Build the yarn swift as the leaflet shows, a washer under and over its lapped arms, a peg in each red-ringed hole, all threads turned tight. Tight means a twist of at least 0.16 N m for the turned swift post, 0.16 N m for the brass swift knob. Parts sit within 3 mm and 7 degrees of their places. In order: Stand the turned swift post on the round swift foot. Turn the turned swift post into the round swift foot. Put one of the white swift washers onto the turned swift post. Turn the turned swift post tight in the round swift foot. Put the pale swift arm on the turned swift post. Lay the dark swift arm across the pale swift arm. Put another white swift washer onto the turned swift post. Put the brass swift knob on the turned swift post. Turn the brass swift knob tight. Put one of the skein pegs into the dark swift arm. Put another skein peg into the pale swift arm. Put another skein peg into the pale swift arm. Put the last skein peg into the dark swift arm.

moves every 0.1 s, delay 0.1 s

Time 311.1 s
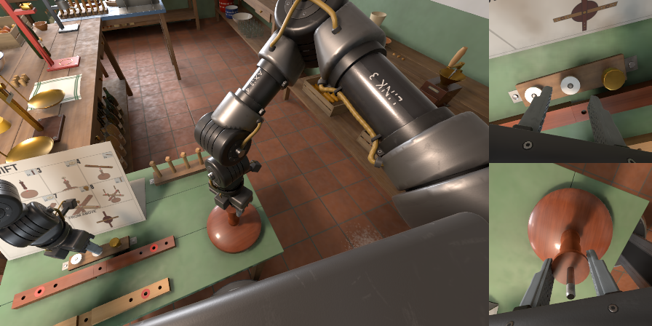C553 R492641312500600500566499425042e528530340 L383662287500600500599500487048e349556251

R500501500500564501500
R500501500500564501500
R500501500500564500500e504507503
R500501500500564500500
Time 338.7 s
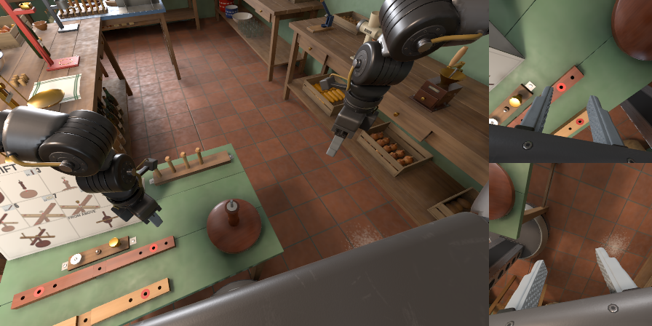C553 R562600339500600500558501581065e618514322 L432635298501600500580500441046e380535290

L451523462500516500500
L455524458500515500500
L459524455500515500500e455534450
L461525452500515500503e457534443
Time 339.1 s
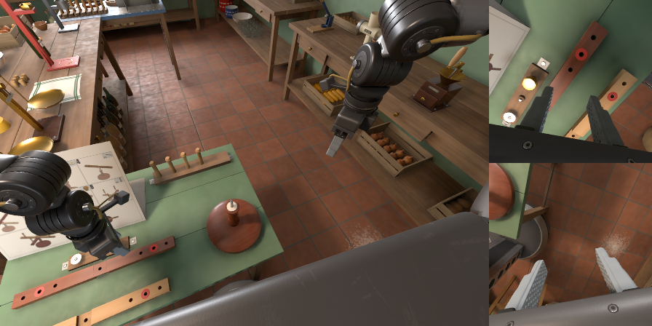C553 R561601339500600500558501581065e618515322 L413646281501600500566500425046e361546272

L463525450500515500500e463531439
Re500500498 L467525447500514501500e467532431
L471524446500514501500e473531426
L474524446500513501500e480521426
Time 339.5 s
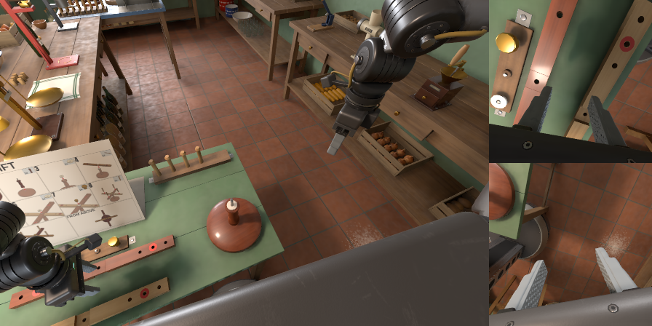C553 R561600339500600500558501581065e618514321 L400655260500600500549500413049e347558244

L479525452500511500500e488516433
L485520464500508500500e492512444
L492512480500505500500e497508466
hold
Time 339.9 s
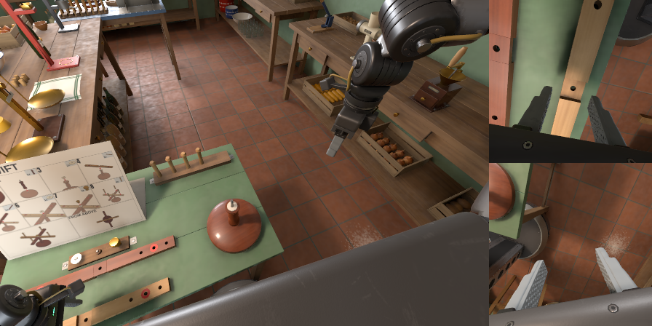C553 R562600339500600500558500581065e618514322 L393664245500600500538500408049e344564222

L500500500
hold
hold
L501509500
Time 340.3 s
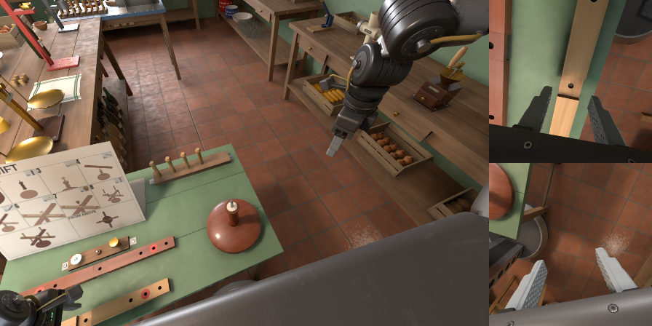C553 R561601339500600500558501581065e617514321 L393664245500600500538500408049e344564221

L501517500
L501520500
L500517501
L500516500
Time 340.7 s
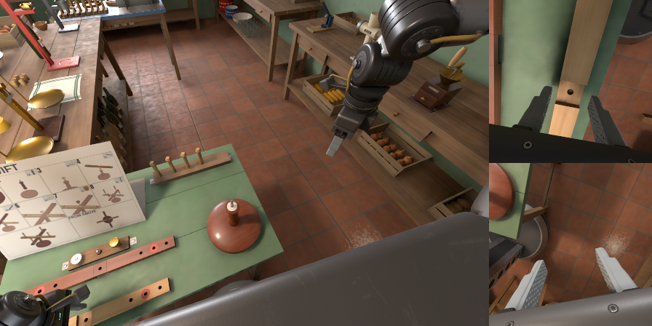C553 R561601339500600500558501581065e618514321 L393671245500600500538500407049e344568223

L500515500
L500510500
L500504500500500500476
hold
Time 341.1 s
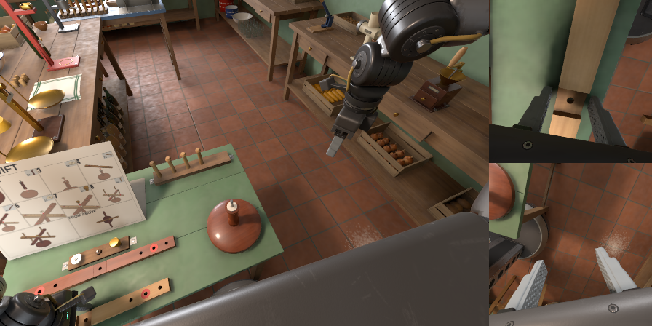C553 R561601339500600500558500581065e618514322 L393675245500600500538500407045e345570224

hold
hold
L501498500
L501489500
L501478502
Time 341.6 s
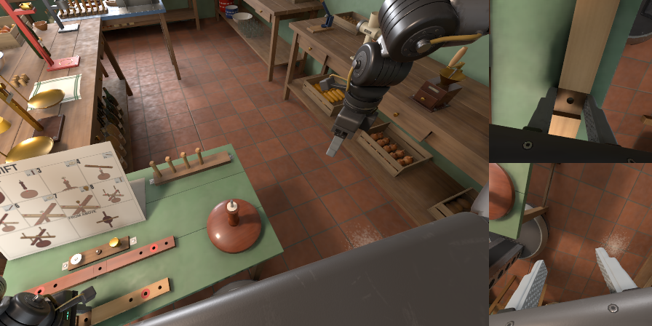C553 R562601339500600500558501581065e618514322 L393675245500600500538500408036e345569224

L505471511
L511468523500500500500
L517465536e506486551
L522463545e511481565
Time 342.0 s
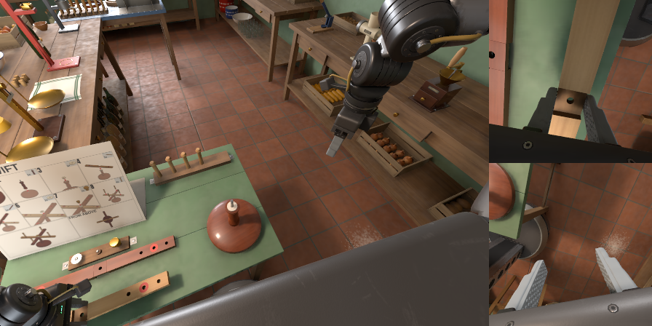C553 R562600339500600500558500581065e618514322 L396663251500600500539500408036e345564234

L526462548e518476571
L529462548e523472569
L532462545e529462568
L534462543e535458561
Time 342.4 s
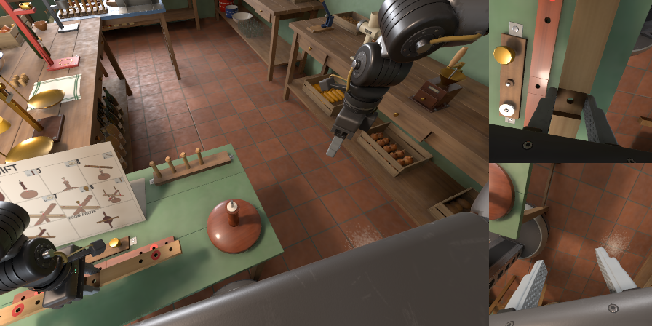C553 R562600339500600500558500581065e617514321 L407647270500600500539500408036e354552261

L538462541e536458553
L540464539e539461546
L544464537
L546465533
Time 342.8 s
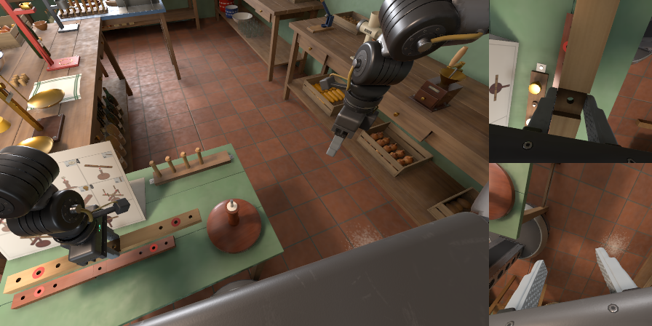C553 R561601339500600500558500581065e617514322 L422633287500600500538500408036e370536281

L550466528
L552468525
L555470521
L557472518e554473522
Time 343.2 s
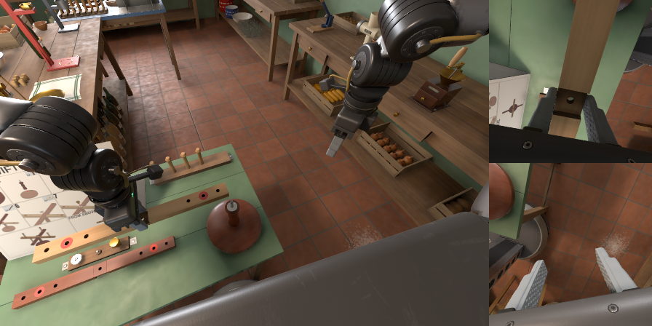C553 R561601339500600500558500581065e617514322 L442619298500600500538500408036e389525294

L560475514
L563479510
L565486504
L564495501
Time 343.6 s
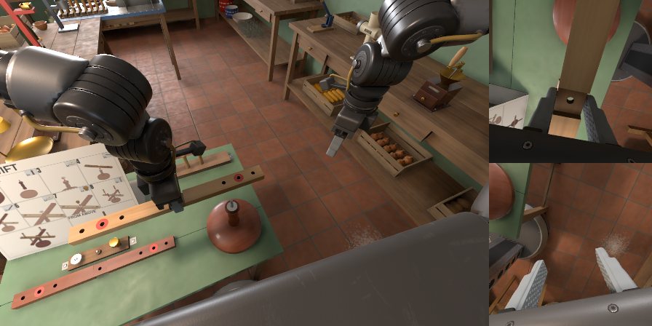C553 R561600339500600500558500581065e617514321 L467610304500600500538500408036e413518302

L560510498
L551524496
L532529496
L515527498
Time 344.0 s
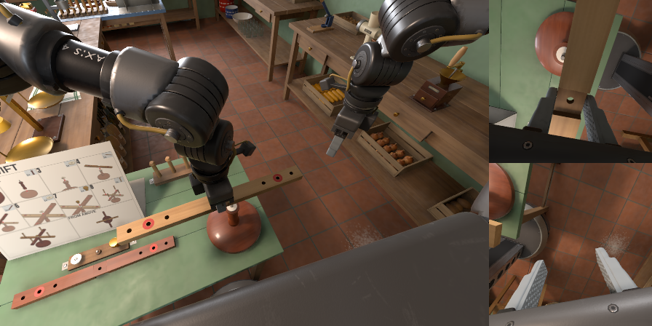C553 R561601339500600500558501581065e617514322 L489615303500600500538500408036e434524307

L503517499
L499508499
hold
hold
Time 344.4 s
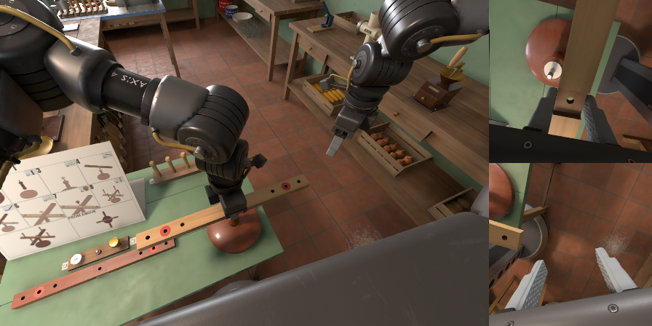C553 R562600339500600500558500581065e618514321 L492621303500600500538500408036e436528308

hold
hold
hold
hold
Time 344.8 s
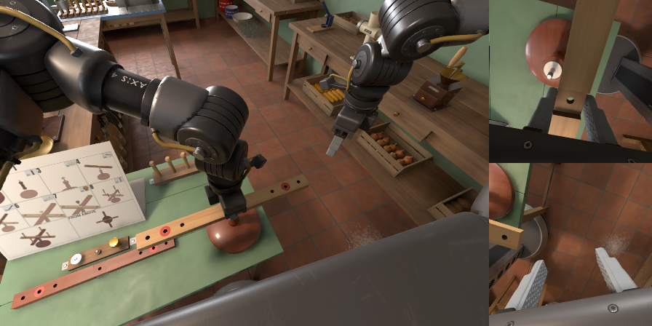C553 R561601339500600500558501581065e617514321 L491621303500600500538500408036e436528308

hold
hold
hold
L500502508
L500504517e501500500
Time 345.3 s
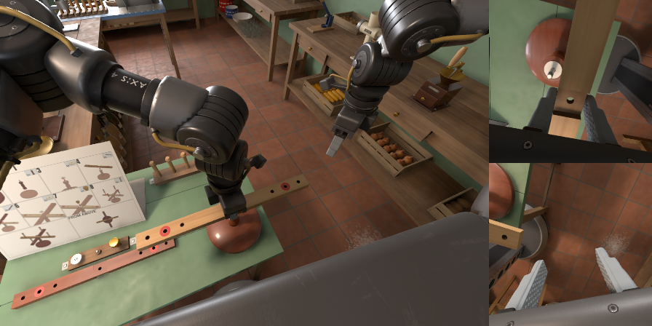C553 R561601339500600500558501581065e617514321 L491621303500600500538500408036e436528308

L500505522
L501504522
L501505514
L501506505
